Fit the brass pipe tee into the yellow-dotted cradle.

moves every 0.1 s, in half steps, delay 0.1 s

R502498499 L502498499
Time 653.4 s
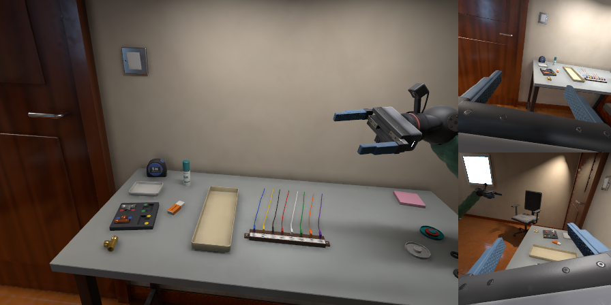C522 R565546385401507490488471595110e706623351 L375565274516507598598506484110e432640148

R502494499 L502494499
R501484497e499484503 L501484497e499486503
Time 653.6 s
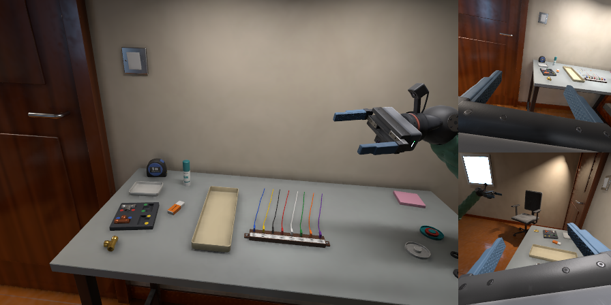C522 R565546385401507490488471595110e706623351 L375565275516507598598506484110e431640148

R501470497e501470502 L501470497e499472503
R503458497e501458502 L501458497e499460503
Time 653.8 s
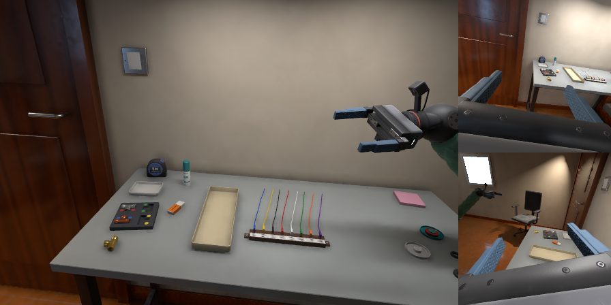C522 R565543385401507490488471595110e706620351 L375562274516507598598506484110e431637148

R504450499e500452506 L504450499e494454502
R502442499e499446511 L502442499e490448501
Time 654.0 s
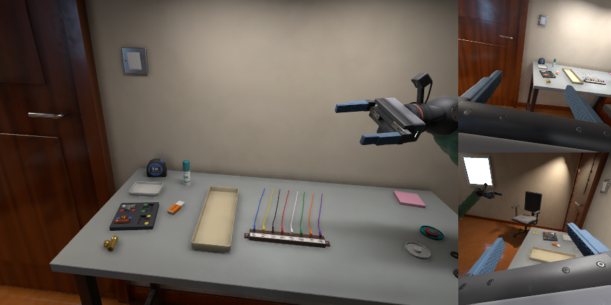C522 R565538385401507490488471595110e706616351 L375557274516507598598506484110e431632148

R502448499e501448508 L502446499e492450503
R501456497e501456502 L501454497e497456503
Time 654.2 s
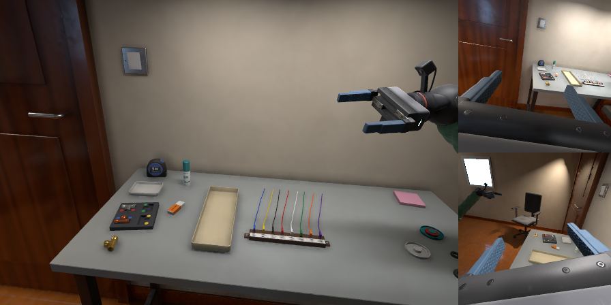C522 R565532385401507490488471595110e706610352 L375551274516507598598506484110e430627148

R501458497e501456502 L501456497e499458503
R502454499e499454503 L502454499e499456503
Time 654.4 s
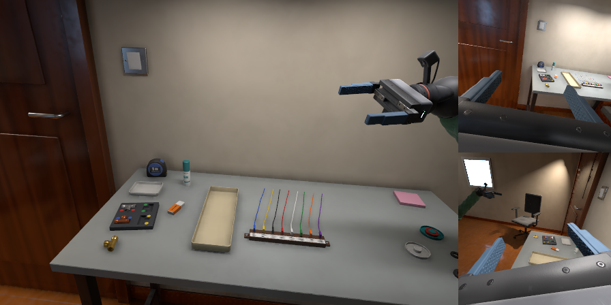C522 R565528385401507490488471595110e706606352 L375547274516507598598506484110e431622148

R504456499e499456503 L502456499e499456503
R504456499e501456502 L502456499e499458503
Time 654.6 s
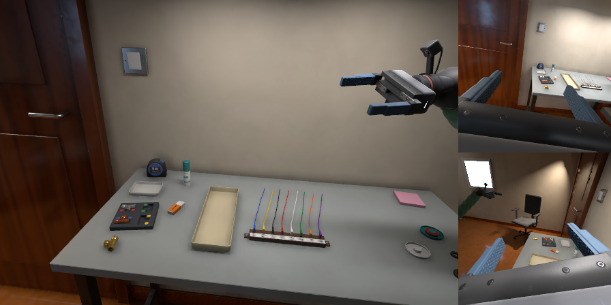C522 R565524385401507490488471595110e706603352 L375543274516507598598506484110e431620148

R501456497e501454504 L501454497e496456501
R501456497e499454504 L503454497e499456503
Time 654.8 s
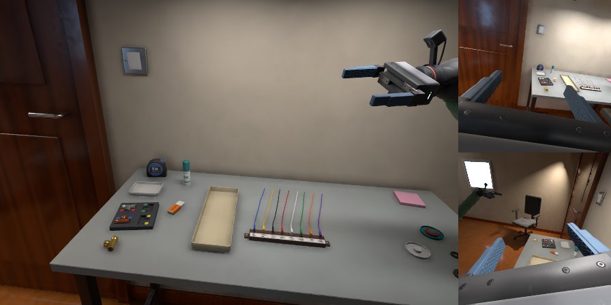C522 R565520385401507490488471595110e706599352 L375539274516507598598506484110e431616148

R501456497e499456503 L503456497e499456503
R502456499e499454503 L502456499e499456503
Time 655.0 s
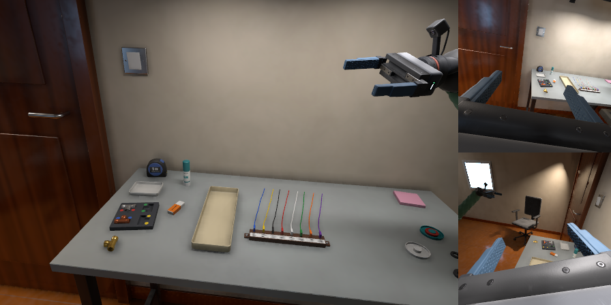C522 R565514385401507490488471595110e706592352 L375533274516507598598506484110e431609148

R502458499e501456502 L502456499e499456503
R504464499e499460496 L502464499e501462504
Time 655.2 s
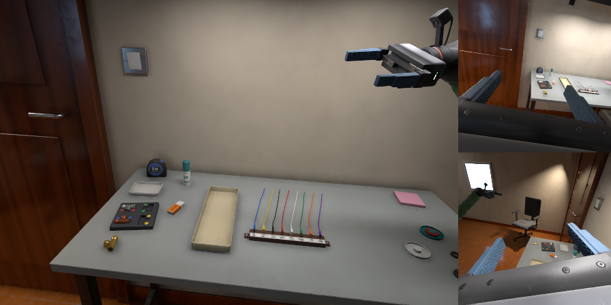C522 R565510385401507490488471595110e706588352 L375529274516507598598506484110e431604148

R503476497e499474496 L502478499e503474503
L501490497
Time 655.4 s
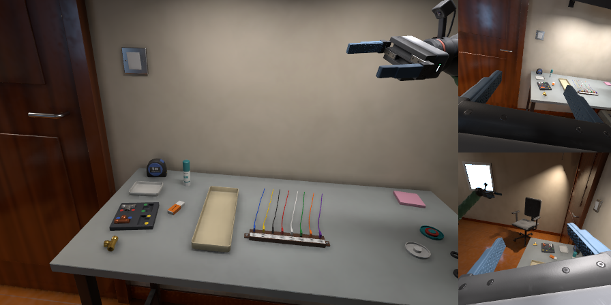C522 R565507385401507490488471595110e706586351 L375526274516507598598506484110e431602148

hold
hold
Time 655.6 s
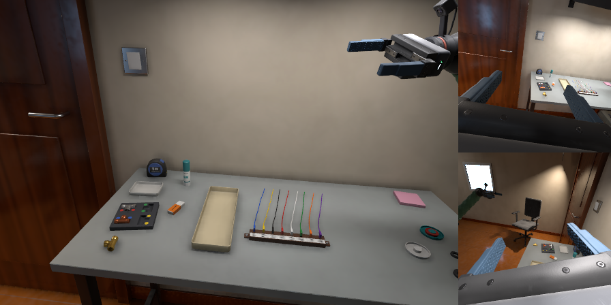C522 R565507385401507490488471595110e706585351 L375526274516507598598506484110e432601148

R502496499 L502494499
hold
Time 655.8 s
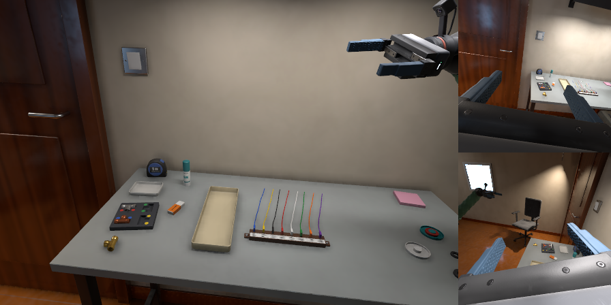C522 R565507385401507490488471595110e706585351 L375526274516507598598506484110e432601148

hold
R502498499
R498500501
R497500503498500501500
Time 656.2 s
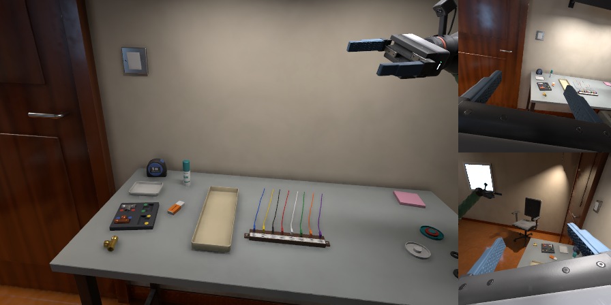C522 R565507385401507490488471595110e706585351 L375526274516507598598506484110e432601148

R494502506496500501500e490502508
R490504508494500502500e486508509
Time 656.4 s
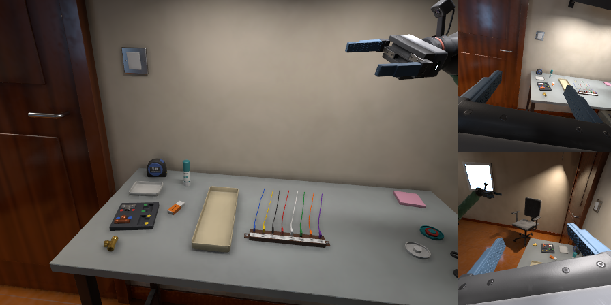C522 R564507386401507490488472595110e706585351 L375526274516507598598506484110e432601148

R486508509494500500500e485508512
R485510512492500501500e484506514
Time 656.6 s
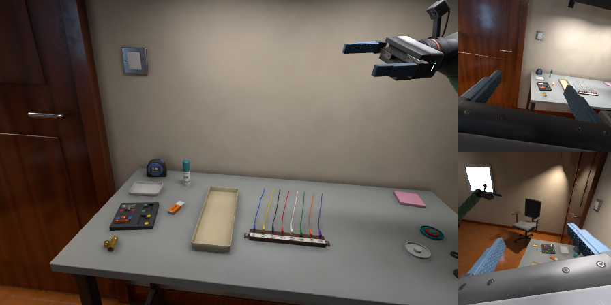C522 R562508387401506489488474596110e704586352 L375526274516507598598506484110e432601148

R481510513492500501500e482508515
R477512514492500501500e478510516
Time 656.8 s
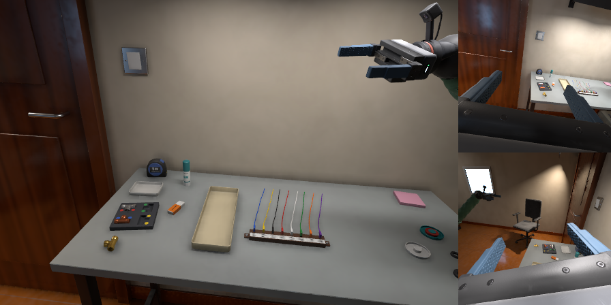C522 R561509388401506489488476596110e703587353 L375526274516507598598506484110e432601148

R474514515490500501500e474510517
R470518517488500502500e473512520
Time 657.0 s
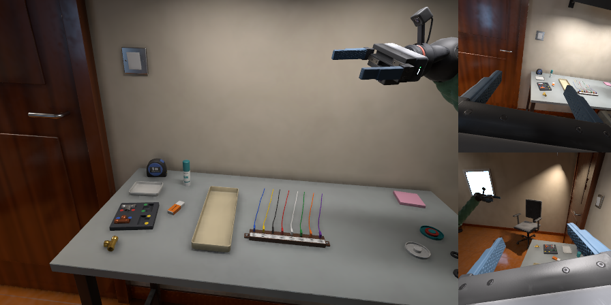C522 R558511390401505489488479597110e701588354 L375526274516507598598506484110e432601148

R465518516487500500500e470512523
R461520516487500500500e465512523
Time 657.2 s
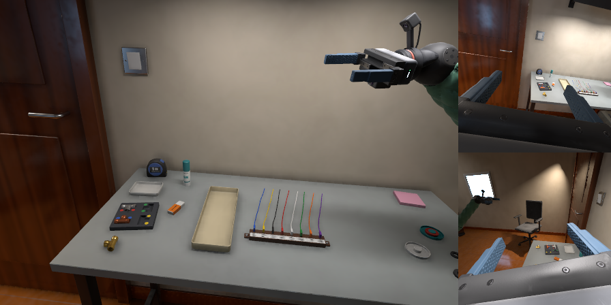C522 R554514392401504488488485598110e696590357 L375526274516507598598506484110e431601148

R455522516487500500500e462512524
R450524515487500500500e459514527
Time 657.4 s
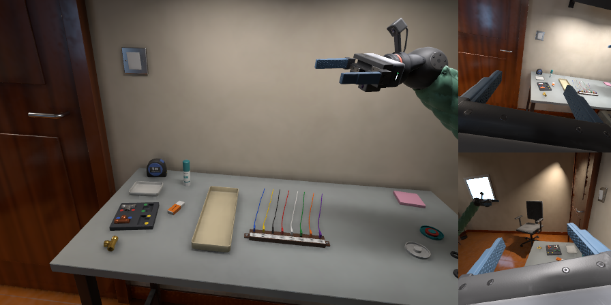C522 R550515394401503488488488599110e695591358 L375526274516507598598506484110e431601148

R446526515487498498500e455512530
R443526511485498499500e453510529
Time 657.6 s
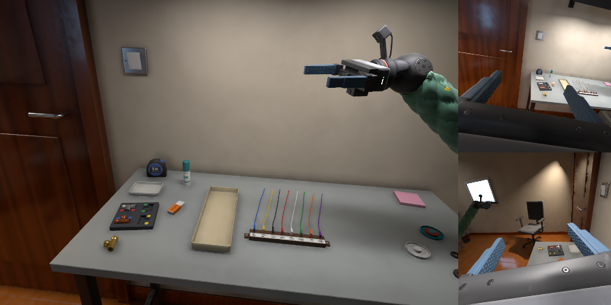C522 R545518395401503488488493599110e690593360 L375526274516507598598506484110e432601148

R437528509485498499500e449510530
R431532507484498497500e446510534
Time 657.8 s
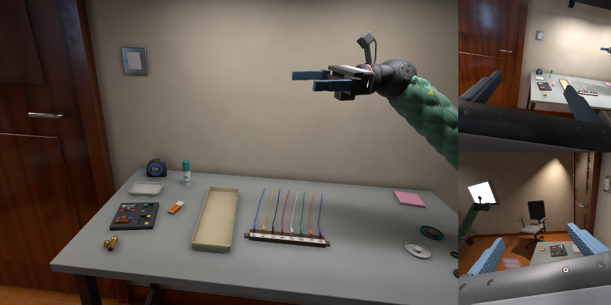C522 R538521397401503487486498599110e686594363 L375526274516507598598506484110e432601148

R425532503486496496500
R423530499485496494500
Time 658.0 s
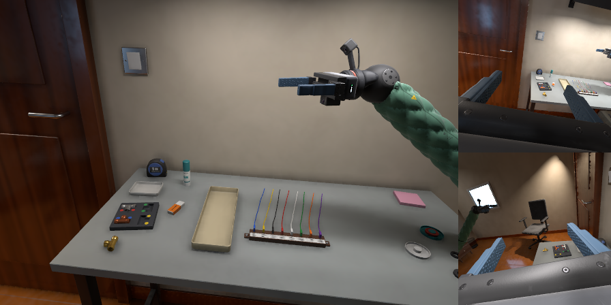C522 R531525398401503485485505599110e681595366 L375526274516507598598506484110e432601147

R420532496487496494500
R417534493487496494500e438500536
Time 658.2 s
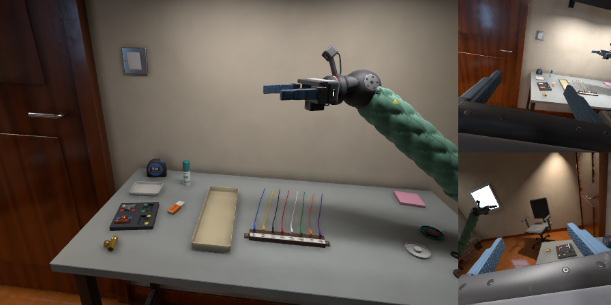C522 R520529398402504483483512598110e671596372 L375526274516507598598506484110e432601147

R413536486487496494500e437496537
R409536483489496491500e433494538
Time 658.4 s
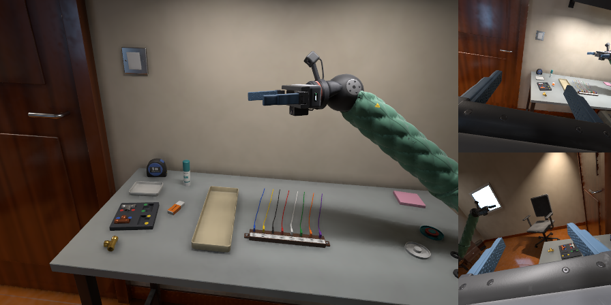C522 R510533397402506481482516597110e665595376 L375526274516507598598506484110e432601147

R407538477490494491500e428494538
R409538475492494490500e431488539
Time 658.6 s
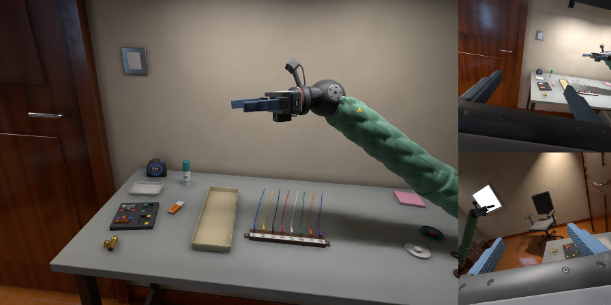C522 R500538395403508479481521596110e658594379 L375526274516507598598506484110e432601147

R407540469492496488500e429484539
R410540466494496487500e428480538
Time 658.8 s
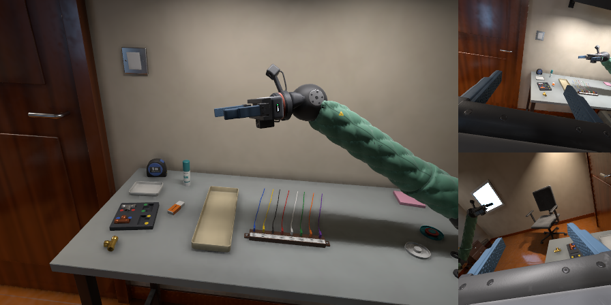C522 R490542392403511476479525595110e651593383 L374526274516507598598506484110e432601147

R410542461494494487500e426478538
R414544460495494487500e428476536
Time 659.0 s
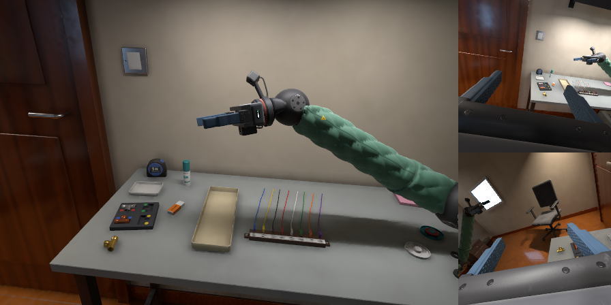C522 R482546389404514475479527594110e647592386 L374526274516507598598506484110e432601147

R416548459497496486500e428470536
R420546458499496485500e429468533
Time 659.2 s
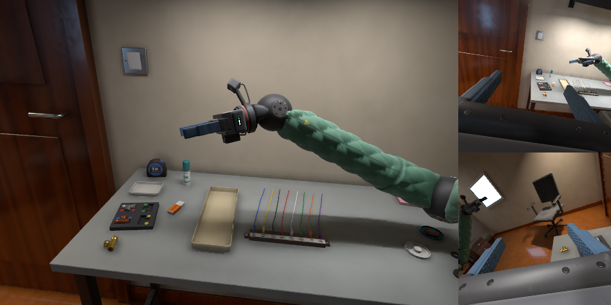C522 R470552384406519472478531593110e637587391 L375526274516507598598506484110e432601147

R427548460501496485500e431464532
R431550458503496484500e431460532
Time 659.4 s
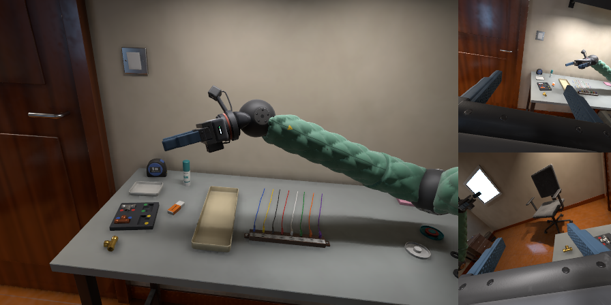C522 R461557379408524470478532592110e630583395 L375526274516507598598506484110e432601147

R436550461504498486500e432458530
R441552463506498485500e433456527
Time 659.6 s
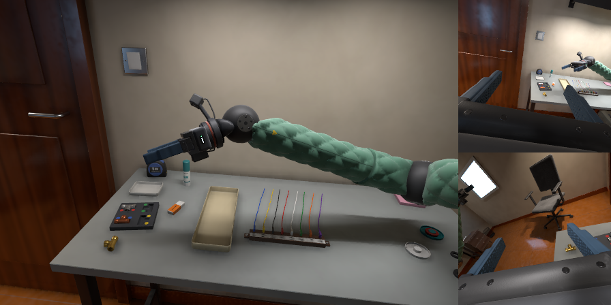C522 R455562376409528469479532592110e627581396 L374526274516507598598506484110e432601147

R446554468507498485500e435454525
R452554472507498485500e436452524
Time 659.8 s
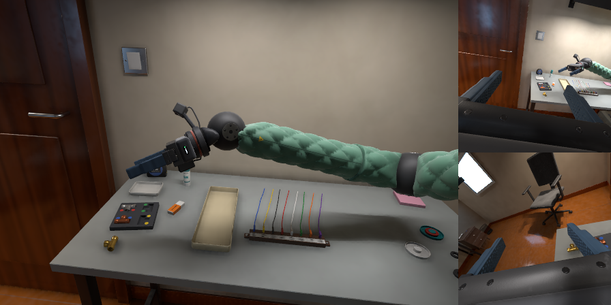C522 R447569371411534469480531593110e618574400 L375526274516507598598506484110e432601147

R458554476509500484500e440450523
R464554481509500484500e441448520
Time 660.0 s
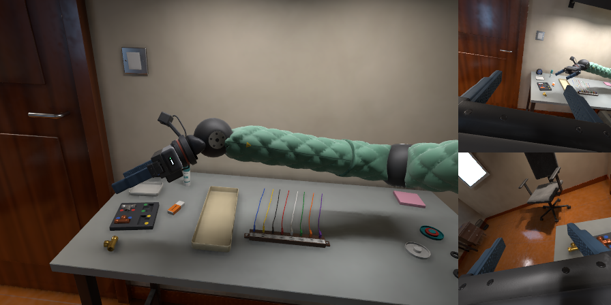C522 R443574369413538469481530593110e615571402 L374526274516507598598506484110e432601147

R469552485510500486500e445448517
R474552492512500487500e448448516
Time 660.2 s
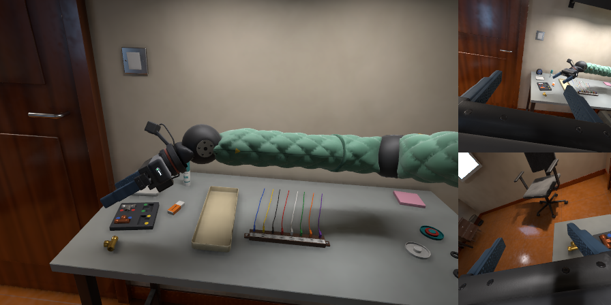C522 R438580367415544471482528594110e609566404 L374526274516507598598506484110e432601147

R480548496512500487500e450450513
R484546503511500488500e453450512
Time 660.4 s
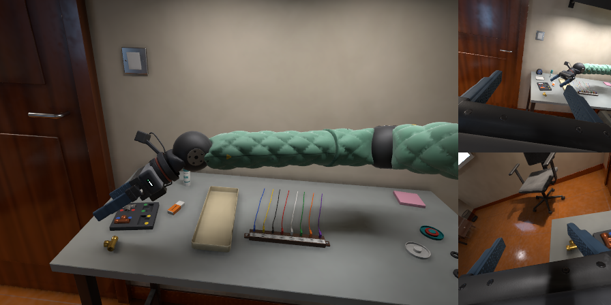C522 R434587366418551473484524596110e602557407 L375526274516507598598506484110e432601147

R488542508511502490500e456454509
R491540511513502489500e456454507
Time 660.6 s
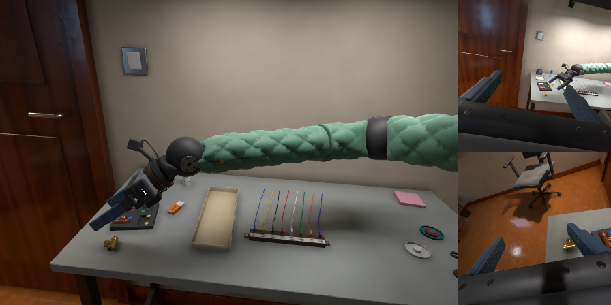C522 R432593367420555476485521597110e599552408 L375526274516507598598506484110e432601147

R494538513513502489500e458452506
R496534518511502490500e461456505
